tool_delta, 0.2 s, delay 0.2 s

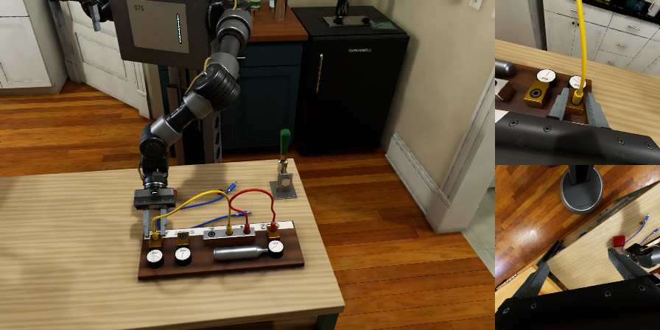R -494 385 1142, 0 100 0, 96 0 -27, 110. L -243 804 704, 9 49 -87, -99 0 -10, 32. Camera 879, 1 62 78, 100 -1 0

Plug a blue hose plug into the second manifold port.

R500500500 L495501467501492499500
